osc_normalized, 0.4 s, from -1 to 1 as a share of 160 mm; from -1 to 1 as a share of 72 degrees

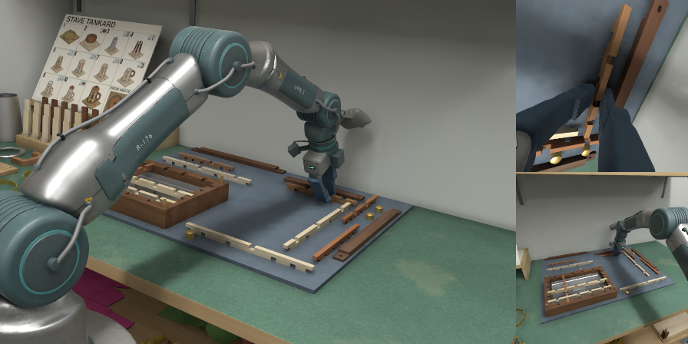R 832 -54 24, 39 0 -92, 92 -1 39, 14. Base. Camera -363 -600 506, 80 51 -32, 55 -83 6

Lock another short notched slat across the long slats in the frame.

[0.000, 0.000, 0.000, 0.000, 0.000, 0.000, 1.00, 0.000, 0.000, 0.000]
